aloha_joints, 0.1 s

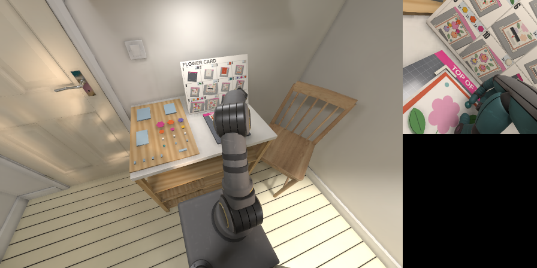R joints 1 34 -33 89 51 41 -59, 555 -179 21, -8 0 -100, 100 1 -8, 11, tips 14 23 91, 14 56 93, 5 37 62. Torso joints 431. Base. Head -18 50. Camera 13 135 579, 61 -20 -77, -31 -95 0
[0.013, 0.601, -0.576, 1.552, 0.892, 0.715, -1.028, 0.14, 0.014, 0.023, 0.091, 0.014, 0.056, 0.093, 0.005, 0.037, 0.062, 0.431, 0.000, 0.000, 0.000, -0.313, 0.873]

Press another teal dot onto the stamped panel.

[-0.104, 0.486, -0.619, 1.640, 0.802, 0.703, -0.933, 0.14, 0.014, 0.023, 0.091, 0.014, 0.057, 0.094, 0.005, 0.037, 0.062, 0.431, 0.000, 0.000, 0.000, -0.311, 0.873]
